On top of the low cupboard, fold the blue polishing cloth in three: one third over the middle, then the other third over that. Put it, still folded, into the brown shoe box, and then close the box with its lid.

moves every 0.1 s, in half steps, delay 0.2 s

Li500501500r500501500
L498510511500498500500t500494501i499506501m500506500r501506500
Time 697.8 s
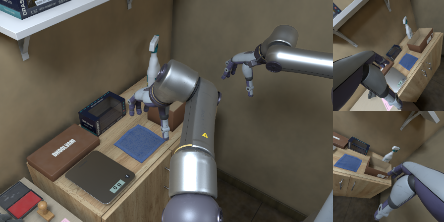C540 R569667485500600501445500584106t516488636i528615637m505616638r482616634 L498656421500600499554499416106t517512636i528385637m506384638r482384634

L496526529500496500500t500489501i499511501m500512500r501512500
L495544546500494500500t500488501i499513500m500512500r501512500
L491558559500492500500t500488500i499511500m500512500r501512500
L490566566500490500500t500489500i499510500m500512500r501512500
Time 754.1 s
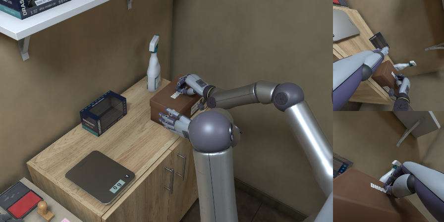C540 R523720543450573547453431556000t517556633i523562639m506559639r488556634 L531694478527505596589461477033t561386582i533342606m505330611r478339606

R505562497t503521489i498479491m500488494r500496498
R505570497t503516493i499482493m500489496
R505570497t502511496i499484494m500490496r500496498
Rt502505498i499486495m500491497r500497499
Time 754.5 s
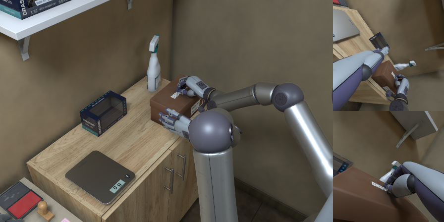C540 R523720543449570550454429553000t516558633i523563639m505561638r488558634 L531694478527505596589461477033t561386582i533342606m506330611r478339606

R504568498t501500500i499488496m500492497r500497499
Rt501496502i499490497m500493498r500497499
hold
Rr500497499
L497502503
L499502504
L499502504
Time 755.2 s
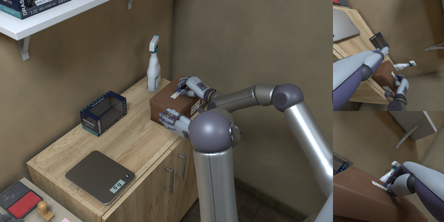C540 R524721542449570550454428553000t516560633i524566640m506563639r488559635 L531694478527505596589461477033t561386582i533342606m506330611r478339606

hold
hold
hold
R502544501
R499518504
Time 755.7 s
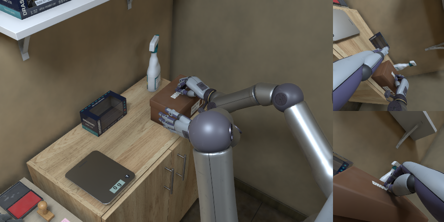C540 R524721542449570550454428553000t516560633i524566640m505563639r488559635 L531694479527505596589461477033t561386582i533342606m506330611r478339606

R496480505
R498444506t500496502m500494498r500499499
R517420499t500489502i500500499m500505500r499509501
R543418487t500472503i501514500m500523501r498524502
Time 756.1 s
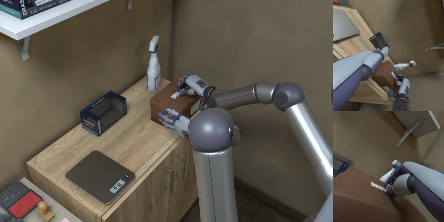C540 R523717543451574546452433557000t517553635i523562639m505558638r488556634 L531694479527505596589461477033t561386582i533342606m506330611r478339606

R566442476t500458502i502525500m500529501r497534500
R582460470t500466500i503527499m500526499
R586470469m500515498
R580472469i501508499r500505499
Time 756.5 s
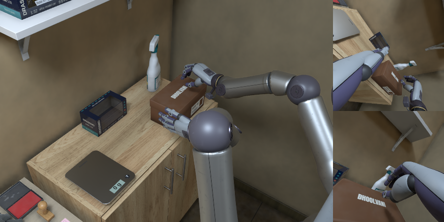C540 R534703539451574546452433557044t517521638i525581639m506583639r485585635 L531694479527505596589461477033t561386582i533342606m505330611r478339606

R561480476r500502500
R543486484
R522494493
hold
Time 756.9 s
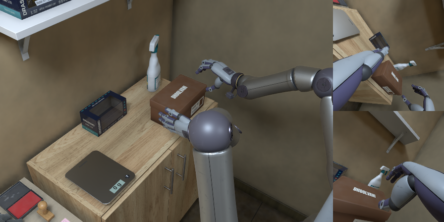C540 R549697533451574546453433557067t516509637i526593638m505593638r484594634 L531694479527505596589461477033t561386582i533342606m505330611r478339606

hold
hold
hold
hold
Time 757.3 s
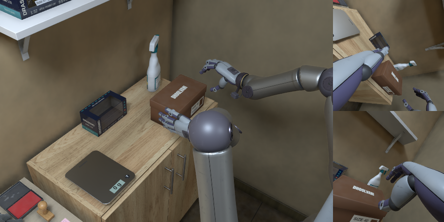C540 R551697533451574546452433557068t516509637i526593638m505593638r484594634 L531694479527505596589461477033t561386582i533342606m506330611r478339606

hold
hold
hold
hold
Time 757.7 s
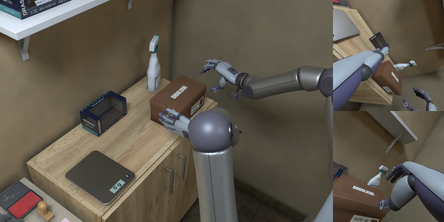C540 R551697533451574546452433557068t516509637i526593638m505593638r484594634 L531694479527505596589461477033t561386582i533342606m505330611r478339606

hold
hold
hold
hold
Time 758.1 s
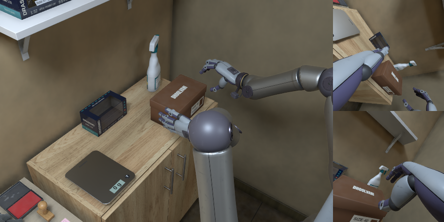C540 R551697533451574546452433557068t516509637i526593638m506593638r484594634 L531694479527505596589461477033t561386582i533342606m505330611r478339606

done
